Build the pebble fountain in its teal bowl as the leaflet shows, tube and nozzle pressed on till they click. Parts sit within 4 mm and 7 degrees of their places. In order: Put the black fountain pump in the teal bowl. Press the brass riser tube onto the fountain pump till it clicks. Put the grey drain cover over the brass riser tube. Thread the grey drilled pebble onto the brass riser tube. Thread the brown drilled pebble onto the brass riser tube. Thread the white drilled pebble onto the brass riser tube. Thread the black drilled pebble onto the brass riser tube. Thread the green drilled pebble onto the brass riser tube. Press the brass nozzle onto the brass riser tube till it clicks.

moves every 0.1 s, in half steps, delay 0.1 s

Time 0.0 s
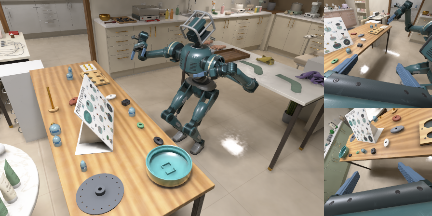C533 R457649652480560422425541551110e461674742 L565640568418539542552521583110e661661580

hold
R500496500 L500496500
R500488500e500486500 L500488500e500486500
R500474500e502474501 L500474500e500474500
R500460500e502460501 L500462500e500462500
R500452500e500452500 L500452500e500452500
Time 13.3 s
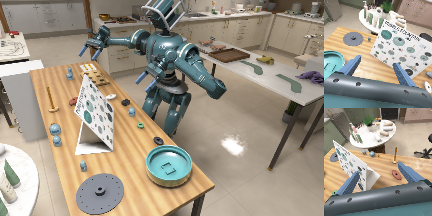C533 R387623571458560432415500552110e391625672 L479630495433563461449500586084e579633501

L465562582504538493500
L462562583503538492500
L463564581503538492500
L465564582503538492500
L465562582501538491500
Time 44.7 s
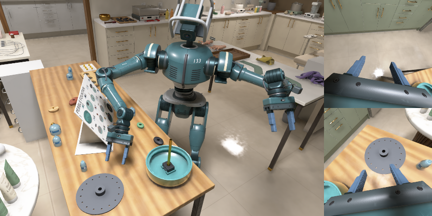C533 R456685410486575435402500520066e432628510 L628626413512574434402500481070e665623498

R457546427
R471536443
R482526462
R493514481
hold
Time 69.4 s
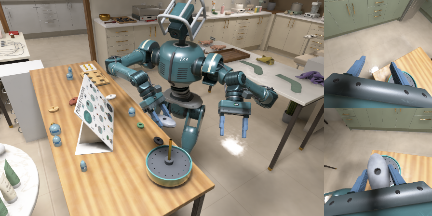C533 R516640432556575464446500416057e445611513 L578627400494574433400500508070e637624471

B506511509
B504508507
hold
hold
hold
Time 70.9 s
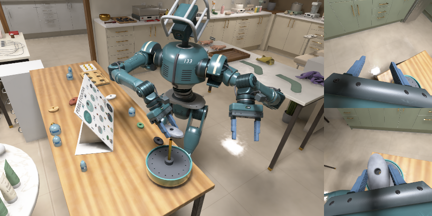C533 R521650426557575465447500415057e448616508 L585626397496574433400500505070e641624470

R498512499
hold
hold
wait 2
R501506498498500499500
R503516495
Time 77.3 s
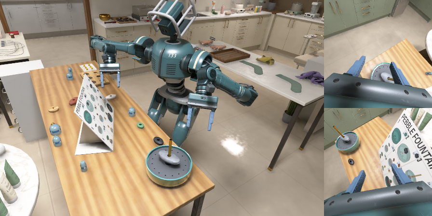C533 R436640512511574434401500483074e394609613 L541626412486574434402500521070e608623475

B486464466
B486463465
B485462464
B485461463
B485460463
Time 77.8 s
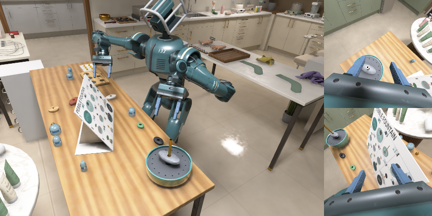C533 R415640544502574433400500497074e387609655 L505626431477574437406500535070e577623485

B485460463
B484460462
B484460462
B484460462
B485460462
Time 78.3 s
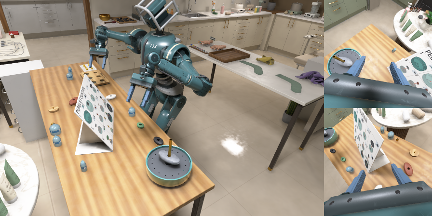C533 R399640580493574433401500511074e386609693 L472626455468574441412500548070e551623499

B485460463
B485461464
B485462465
B486464465
B487465466
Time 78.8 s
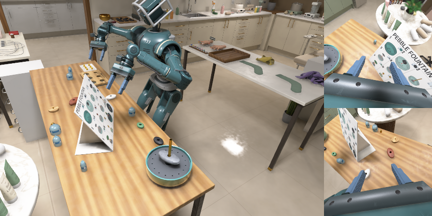C533 R388640615484574435403500524074e391609729 L444626482460574446419500559070e528623514

B487466468
B488468470
B489470472
B490472473
B490473475
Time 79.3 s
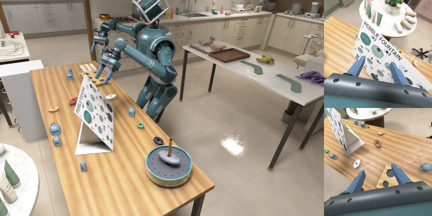C533 R382640646476574437406500535074e398609757 L423626507455574450426500568070e511623529

B491476477
B492478480
B493481482
B494483485
B495486487
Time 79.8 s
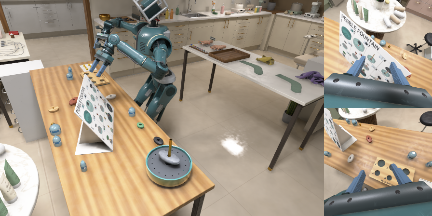C533 R381640667472574439409500542074e405609776 L410626526451574454432500573070e501623540

B496489490
B497492492
B498494495
B499497497
hold
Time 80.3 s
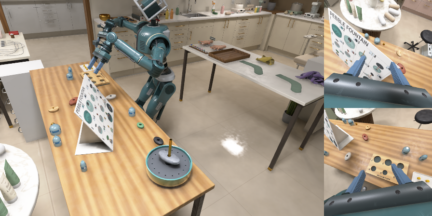C533 R381640676470574440411500545074e407609782 L406626533449574456434500575070e498623544

hold
hold
hold
L495500518500492500508
L488502540500484500500
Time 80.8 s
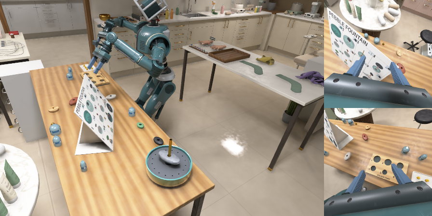C533 R381640676470574440411500545074e407609783 L406626534450574455434500575070e496624545

L476512566500474500500
L467524579500468500500e407512518
L457538580500466500500e404500523
L452550574500468500500e411488526
L445564562500470500500e420482527
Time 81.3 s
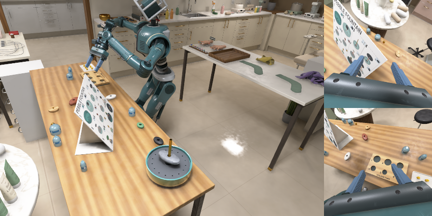C533 R381640676470574440411500545074e407610783 L398632551463574444417500556078e474625549

L443572551500474500500e429480528
L443580539500478500500e438488529
L441586531500482500500e440490533
L441588524500486500500e445486533
L442588519502488501500e444496538
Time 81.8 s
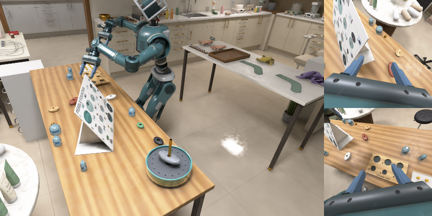C533 R381640676470574440411500545074e407609783 L382653563476574437407501536078e457621558

L443590518502488501500e445516543
L443590518500488500500e444534552
L443590518500488500500
L442590519502488501500
L443588518502488501500
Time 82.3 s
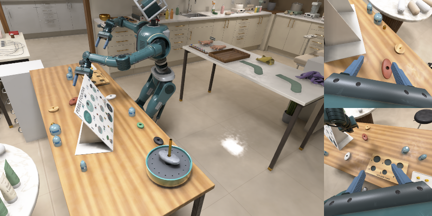C533 R381640676470574440411500545074e407609783 L367676567483574435403500525078e442629572

L449580516500490500500
L463560512500492500500
L476540508
L488522504502498501500
hold
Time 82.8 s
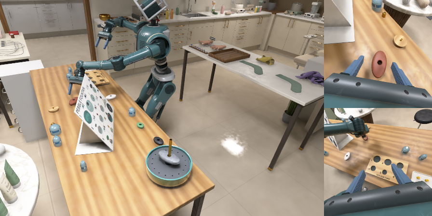C533 R381640676470574440411500545074e407609783 L357692570488574434402500517078e434635587

hold
hold
L496512492500498500500
L490524486
L491536485501498498500
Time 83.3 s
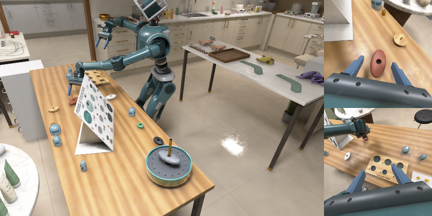C533 R381640676470574440411500545074e407609783 L356694570489574434401500516078e433637590

L493540488501498498500
L496534492
L498526496
L499514497
hold
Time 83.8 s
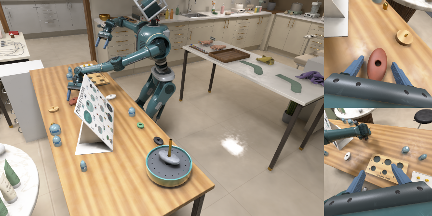C533 R381640676470574440411500545074e407609783 L355702567491575434401501515078e431640595

hold
L500500500500500500460
L500500500500500500460
L500500500500500500460
L500500500500500500460
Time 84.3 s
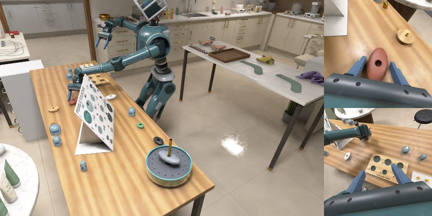C533 R381640676470574440411500545074e407609783 L354703567490575434401500515063e431640596

L500500500500500500460
L500500500500500500490
L500500500500500500490
L500500500500500500490
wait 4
L500476500
L501450498
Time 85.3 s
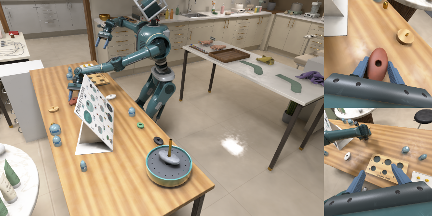C533 R381640676470574440411500545074e407609783 L355702567490575434401501515053e431640596

L504426493
L512418489
L519404479
L526396472
L531392468500498500500
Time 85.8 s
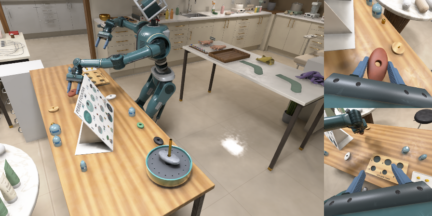C533 R381640676470574440411500545074e407609783 L358679563490575434401500515053e436629580

L531392468
L531392468
L531392468
L532392466
L533394464
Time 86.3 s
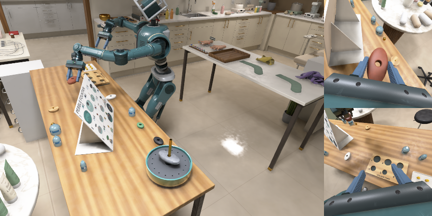C533 R381640676470574440411500545074e407610783 L367650554490575434401500515053e444616568

L539398459
L542404454
L550420446500498500500
L553442444
L546470451
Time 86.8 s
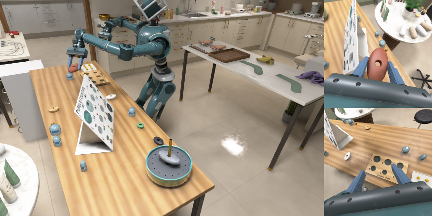C533 R381640676470574440411500545074e407609783 L377629543491575434401500514053e452607562

L533494464
L517504482
hold
hold
hold
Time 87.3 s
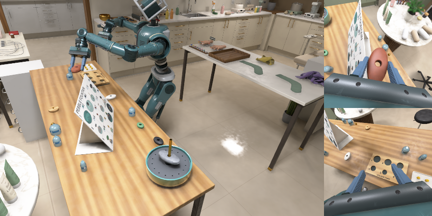C533 R381640676470574440411500545074e407609783 L383627537491575434401500514053e459606556

B499502501
B498505502
B497509504
B496513506
B495517508
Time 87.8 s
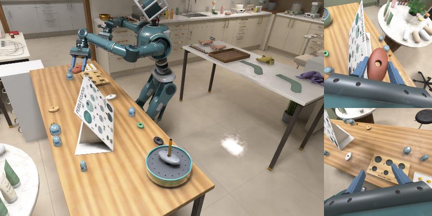C533 R383640672470574440410500544074e408609779 L387627533492575434401500513053e462606553

B494521509
B493524510
B492527511
B491529513
B490531514
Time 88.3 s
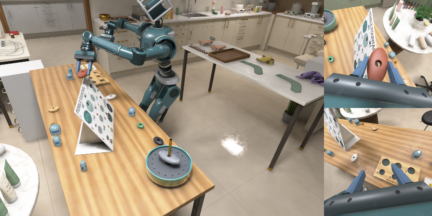C533 R391640657473574439409500540074e412609764 L401627518494575434400500509053e475606541

B489534515
B489536515
B488537516
B488538517
B487539518
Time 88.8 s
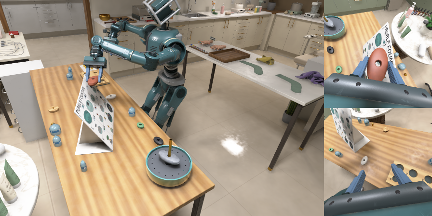C533 R404640635476574437406500535074e419609744 L422627497498575433400500503053e495606524

B487540518
B487540517
B488539517
L500498500498500499500 B488538517
B488537517
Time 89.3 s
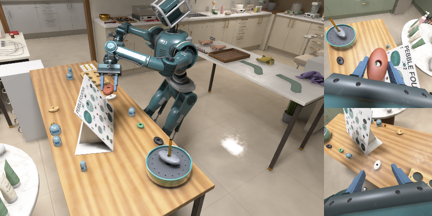C533 R421640611480574436404500529074e429609721 L447627475503574433400500497053e518606507

B489536516
B489535515
B490532514
B491530513
B492527512
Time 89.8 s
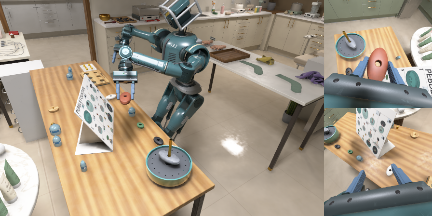C533 R436640592484574435403500524074e438609702 L470627457506574433400501491053e539606494

B493524510
B493520509
B494517507
B496513506
B497510504
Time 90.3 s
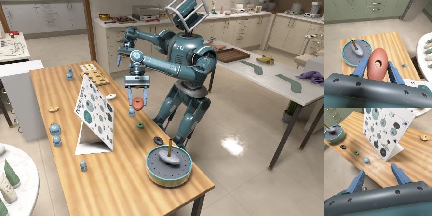C533 R445640583486574435402500521074e443609693 L482627448508574434401501488053e549606487

B498506503
hold
hold
hold
hold
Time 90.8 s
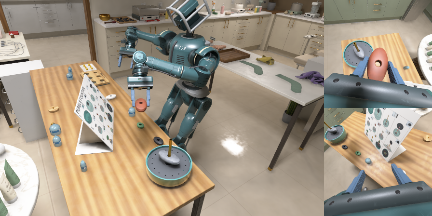C533 R446640581486574434402500520074e444609690 L485627447509574434401501488053e553606485

hold
L514508493
L531518482
L550530468
L563538458
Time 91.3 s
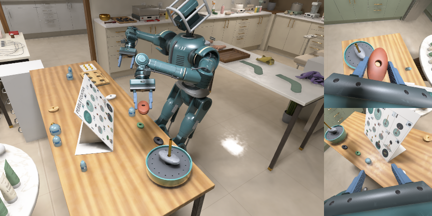C533 R446640580486574434402500520074e444609690 L491631443509574434401501488053e559609484

L572544456
L573546455500498500500
L573546455
L573544455
L568540458
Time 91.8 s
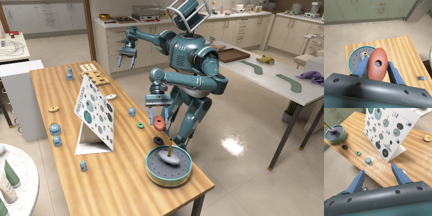C533 R446640580486574434402500520074e444609690 L508642432509574434401501487053e574613481

L560536463502500501500
L544526474
L528518483
L513508492
hold
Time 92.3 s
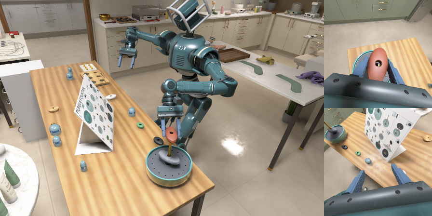C533 R446640580486574434402500520074e444609690 L520650424509575434401500487053e587616482

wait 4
L499498502
hold
L499498502
hold
hold
L497508501498498499500
L496518502
L496524502
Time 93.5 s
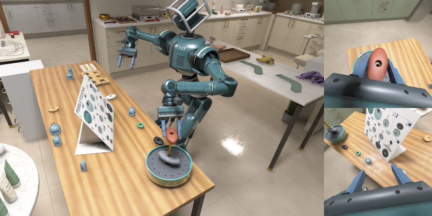C533 R446640580486574434402500520074e444609690 L520651424509575434401500486053e586616482

L500524500
L500536500
L502554501
L500568500
L500574500
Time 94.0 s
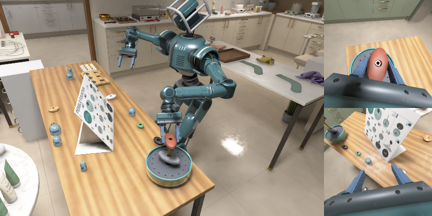C533 R446640580486574434402500520074e444609690 L519662424510574434401501486053e586620482

L500564500e497508501
L502550501e497508501
L502534501e497510501
L501524503e497510501
L500510500e500502500
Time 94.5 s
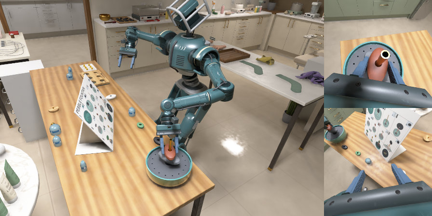C533 R446640580486574434402500520074e444609690 L520676424510574434401501486053e585623482

L500502500500500500517e500500500
L500500500e500498500
hold
hold
hold
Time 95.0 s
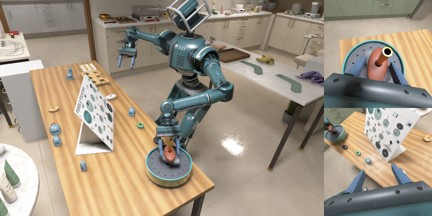C533 R446640580486574434402500520074e444609690 L520677424510574434401500486070e585623482

hold
R491518503500506500500 L497486515
R480540506501514498500 L495470533
R466564511503522499500 L490454551500502500500
R458580513503528499500 L485448559500504500500
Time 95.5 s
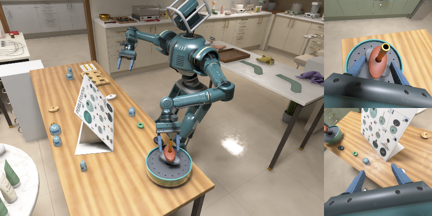C533 R443646581482575436404500527074e444611691 L519673429510574434401500486070e586622482

R452590514503532499500 L474450565500514500500
R451592516503534499500 L463460567500522500500
R453592517503534499500e497530491 L455474569500530500500
R453592517504534498500e494528487 L448488571500534500500
R453592517502534497500e495532482 L447496573500536500500
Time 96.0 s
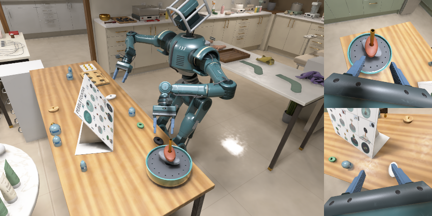C533 R431670585465577446415500553074e444619690 L510663447497574433400500504070e587620482

R453592517502532497500 L447498573501536498500
R457586515501530498500 L450500572501534498500
R462576514503528499500 L449502574502534501500
R471556512503522499500 L449504574502536501500e479500498
R480538508501514498500 L449504574500536500500e475498498
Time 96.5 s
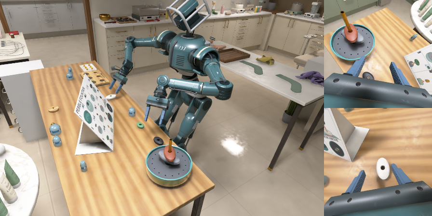C533 R420692589454579459433500574074e443628685 L496663466476574437407500536070e583621482

R489520505 L448508576500536500500e469504499
R497506501500502500500 L451514575500534500500e469510499
L453522572502532501500e468512501
L457526565502530501500e467510502
L468526548500524500500
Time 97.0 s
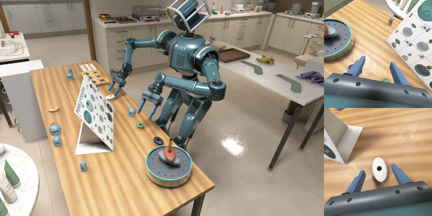C533 R418695590452579461437500577074e443631684 L483666486458574448422500563070e575622482

L480524530500516500500
L490516515
hold
hold
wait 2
L501500498
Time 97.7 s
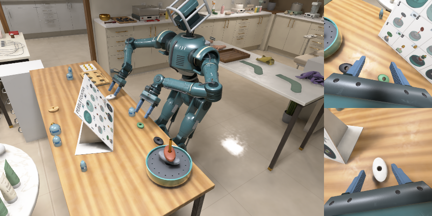C533 R418695590452579461437500577074e443631684 L480670491453574452429500570070e571624482

hold
L501500498
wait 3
R492510497
R486520493500502500500
R486530493
R488534492
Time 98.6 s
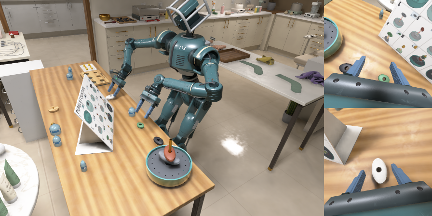C533 R416698589452579461437500578074e442632682 L480670491453574452429500570070e571624482

R492532495
R497524498
R498512499
R500504500
hold
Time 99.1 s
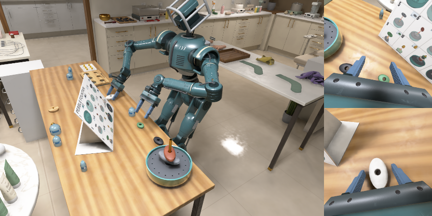C533 R415704588452579461437500578074e442635680 L480670491453574452429500570070e571624482

R500500500500500500460
R500500500500500500460
R500500500500500500460
R500500500500500500460
R500500500500500500460
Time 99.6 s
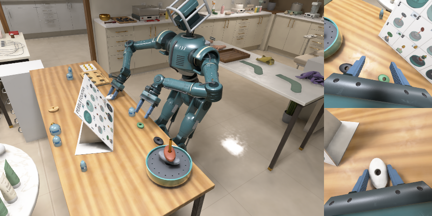C533 R415704588452579461437500578049e442635680 L480670491453574452429500570070e571624482

R500500500500500500490
R500500500500500500490
R500500500500500500490
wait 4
R500482500e496484502
R501460498
R500440488500496500500
R503432478500488500500
